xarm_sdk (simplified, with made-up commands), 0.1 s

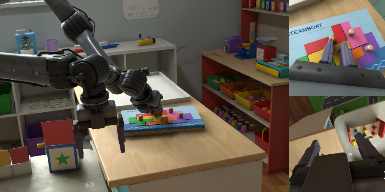R 590 -155 96, 1 4 -100, -83 -56 -3, 94. L 550 262 49, 0 72 -69, 100 0 0, 21. Base. Camera 1104 -900 522, -43 85 -31, 90 44 -5
right.set_servo_cartesian([590.3, -155.1, 95.7, -178.2, 1.9, -55.6])
right.set_gripper_position(850)
left.set_servo_cartesian([550.2, 262.5, 49.1, 180.0, -46.2, 89.8])
left.set_gripper_position(186)
base.move(0.0, 0.0, 0.0)

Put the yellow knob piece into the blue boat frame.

right.set_servo_cartesian([590.3, -155.3, 95.5, -178.2, 1.9, -55.6])
left.set_servo_cartesian([550.1, 262.5, 58.1, 179.9, -46.2, 89.8])
